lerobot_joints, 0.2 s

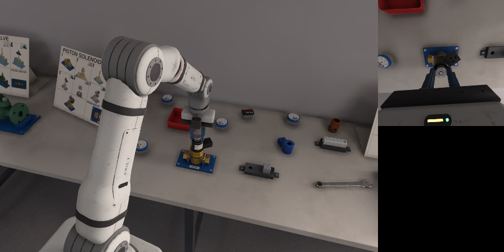R joints 4 26 106 0 48 164, 568 -31 143, 0 0 -100, 21 -98 0, 29. Torso joints 537. Base. Camera -113 -298 849, 68 30 -67, 41 -91 1
{"j1.pos": 3.6, "j2.pos": 25.8, "j3.pos": 106.2, "j4.pos": 0.2, "j5.pos": 48.0, "j6.pos": 164.4, "grip.pos": 26, "t1.pos": 536.5, "forward.pos": 0.0, "left.pos": 0.0, "turn_left.pos": 0.0}

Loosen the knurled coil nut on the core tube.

{"j1.pos": 3.6, "j2.pos": 25.8, "j3.pos": 106.3, "j4.pos": 0.2, "j5.pos": 48.0, "j6.pos": 141.3, "grip.pos": 0, "t1.pos": 536.5, "forward.pos": 0.2, "left.pos": 0.0, "turn_left.pos": 0.0}
